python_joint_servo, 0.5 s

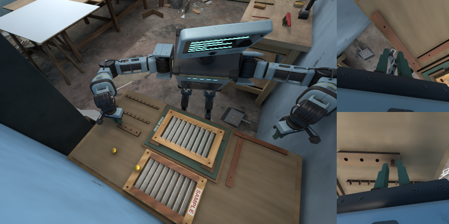R joints 126 78 -82 105 -86 101 30, 453 -461 925, 0 0 -100, -5 -100 0, 20. L joints 151 70 -103 110 -76 100 61, 453 379 980, 0 0 -100, 35 -94 0, 20. Torso joints 330. Base. Camera 832 -50 1675, -54 -14 -83, -17 98 -6
right.servo_j([2.201, 1.368, -1.435, 1.840, -1.506, 1.766, 0.525])
right.gripper.move(0.020)
left.servo_j([2.644, 1.213, -1.797, 1.922, -1.318, 1.747, 1.068])
left.gripper.move(0.020)
torso.move(0.330)
base.move(0.000, 0.000, 0.000)

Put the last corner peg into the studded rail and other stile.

right.servo_j([2.172, 1.377, -1.445, 1.852, -1.521, 1.729, 0.526])
